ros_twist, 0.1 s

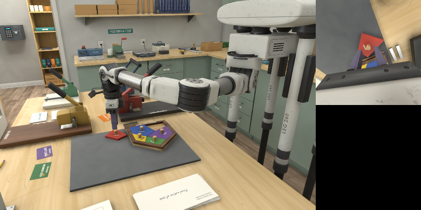R 747 -168 65, 1 0 -100, -31 -95 -1, 34. Base. Camera 912 679 477, -37 -86 -36, -92 40 -2

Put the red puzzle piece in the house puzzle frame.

twist: {linear: {x: 0.000, y: 0.000, z: -0.081}, angular: {x: 0.00, y: 0.00, z: 0.00}}
gripper: {position: 0.034}
cmd_vel: {linear: {x: 0.000, y: 0.000}, angular: {z: 0.00}}
